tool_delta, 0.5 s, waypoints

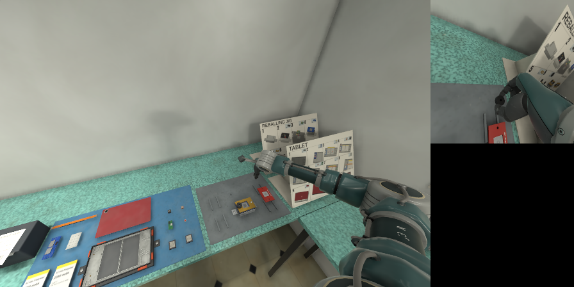R 217 591 516, 0 100 -1, 25 1 97, 10, tips 15 30 124, 16 65 125, 7 45 63, -10 42 56, -22 42 51. Base. Camera 652, 0 60 80, 100 0 0

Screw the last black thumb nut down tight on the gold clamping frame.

R506437485501500433490t501510497i501490497r499500500l500500500 B500500500
